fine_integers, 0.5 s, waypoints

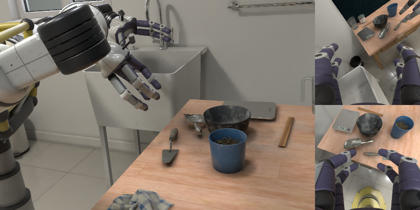R 618 -42 171, 64 -6 -77, -9 -100 0, 76, tips 30 -51 234, 29 51 235, -29 50 235, -29 -51 234. L 631 395 247, 66 -56 -49, -74 -55 -37, 202, tips 29 117 235, 29 -117 235, -29 -117 235, -29 117 234. Camera 654 -1218 583, -1 93 -36, 99 -3 -10
61778,-4188,17065,29191,-1274,10633,7592,2964,-5073,23450,2948,5079,23470,-2948,5029,23457,-2948,-5074,23434,63081,39514,24688,21873,-14121,15110,20170,2948,11686,23452,2948,-11685,23450,-2948,-11685,23450,-2948,11688,23449

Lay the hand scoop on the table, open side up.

done
